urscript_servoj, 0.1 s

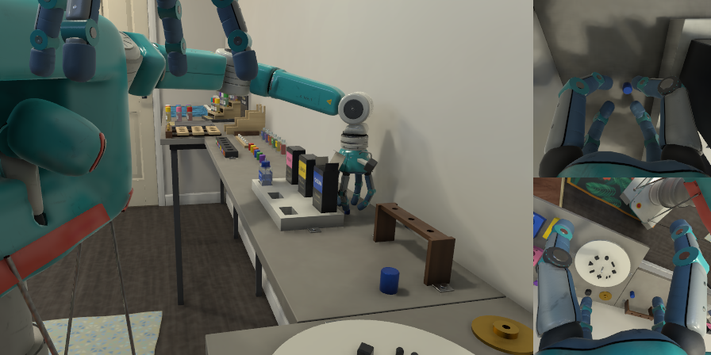R joints 104 56 -55 121 123 -102 5, 295 -140 324, 0 0 -100, 0 100 0, 126, tips 0 -73 123, 72 0 123, 0 72 123, -72 0 123. L joints 56 76 -66 78 -88 76 -101, 478 512 25, 0 -1 -100, -41 -91 1, 34, tips 0 24 123, 24 0 123, 0 -23 123, -24 0 123. Torso joints 468. Base. Camera 424 -423 321, -14 96 -25, 99 15 1
servoj([1.8179, 0.9757, -0.9643, 2.1127, 2.1528, -1.7761, 0.0807]) # right
rq_move(0) # right
set_thumb([0.000, -0.073, 0.123]) # right
set_index([0.072, 0.000, 0.123]) # right
set_middle([0.000, 0.072, 0.123]) # right
set_ring([-0.072, 0.000, 0.123]) # right
servoj([0.9835, 1.3337, -1.1534, 1.3669, -1.5369, 1.3199, -1.7580]) # left
rq_move(187) # left
set_thumb([0.000, 0.024, 0.123]) # left
set_index([0.024, 0.000, 0.123]) # left
set_middle([0.000, -0.023, 0.123]) # left
set_ring([-0.024, 0.000, 0.123]) # left
set_torso([0.468])
set_base([0.000, 0.000, 0.0000])

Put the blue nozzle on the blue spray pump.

servoj([0.9622, 1.3364, -1.1569, 1.3857, -1.5436, 1.2964, -1.7463]) # left
rq_move(186) # left
set_ring([-0.024, 0.000, 0.124]) # left
set_base([0.000, 0.000, 0.0001])
